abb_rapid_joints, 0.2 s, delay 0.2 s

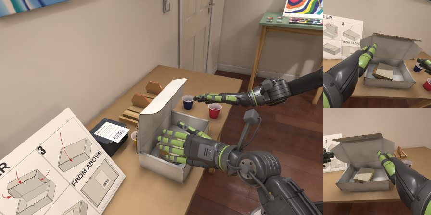R joints 39 24 -51 131 -2 -89 101, 482 -26 135, 48 56 -67, 85 -48 21, 29, tips 56 104 74, 27 143 97, 4 154 102, -18 145 97, -40 123 85. L joints 56 59 -56 119 50 -41 85, 524 127 163, 21 -73 -65, -98 -13 -17, 29, tips 55 -104 74, 27 -143 97, 4 -153 102, -18 -145 97, -39 -123 85. Torso joints 389. Base. Camera 473 565 614, 26 -76 -60, -96 -29 -5
T_ROB_R: MoveAbsJ [38.6,23.9,-51.1,131.3,-1.9,-89.1,101.3], vmax, fine, tool0;
T_ROB_R: g_MoveTo 29.4;
T_ROB_R: Set_thumb [55.8,104.0,74.3];
T_ROB_R: Set_index [26.9,143.1,96.5];
T_ROB_R: Set_middle [4.4,153.7,101.5];
T_ROB_R: Set_ring [-17.7,145.0,97.4];
T_ROB_R: Set_little [-39.6,123.0,85.0];
T_ROB_L: MoveAbsJ [56.1,59.2,-55.5,119.1,49.8,-41.3,84.5], vmax, fine, tool0;
T_ROB_L: g_MoveTo 29.3;
T_ROB_L: Set_thumb [55.4,-104.1,74.2];
T_ROB_L: Set_index [26.8,-143.4,97.0];
T_ROB_L: Set_middle [4.0,-153.4,101.9];
T_ROB_L: Set_ring [-18.0,-144.8,97.3];
T_ROB_L: Set_little [-39.5,-122.7,84.8];
Set_torso [388.7];
Set_base [0.0,0.0,0.0];

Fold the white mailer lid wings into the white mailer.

T_ROB_R: MoveAbsJ [38.4,21.4,-41.0,131.7,3.6,-92.9,110.0], vmax, fine, tool0;
T_ROB_R: g_MoveTo 29.2;
T_ROB_R: Set_thumb [55.5,103.7,74.0];
T_ROB_R: Set_index [26.7,142.7,97.3];
T_ROB_R: Set_middle [4.4,153.6,101.6];
T_ROB_R: Set_ring [-17.7,145.1,97.0];
T_ROB_R: Set_little [-39.9,122.4,85.3];
T_ROB_L: MoveAbsJ [55.9,59.6,-51.8,116.2,57.0,-42.7,93.9], vmax, fine, tool0;
T_ROB_L: g_MoveTo 29.2;
T_ROB_L: Set_thumb [55.2,-103.8,74.3];
T_ROB_L: Set_index [26.7,-143.3,97.0];
T_ROB_L: Set_middle [3.9,-153.3,102.0];
T_ROB_L: Set_ring [-17.9,-144.9,97.2];
T_ROB_L: Set_little [-39.5,-122.8,84.7];
Set_base [-0.1,0.0,0.0];
